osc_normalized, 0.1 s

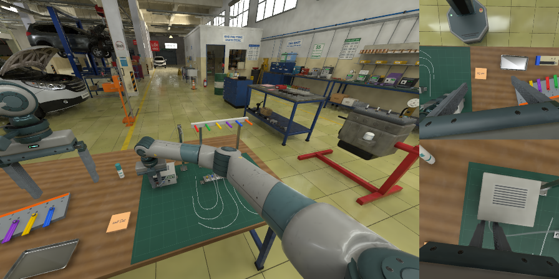R 743 -30 41, 14 -2 -99, -16 -99 0, 22. L 607 210 284, 0 0 -100, 0 100 0, 128. Camera 139 -39 620, 78 -38 -49, -44 -90 0

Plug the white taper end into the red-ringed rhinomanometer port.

[0.001, 0.000, 0.000, 0.000, 0.000, 0.000, 0.66, 0.001, 0.000, 0.000, 0.000, 0.000, 0.000, -1.00]
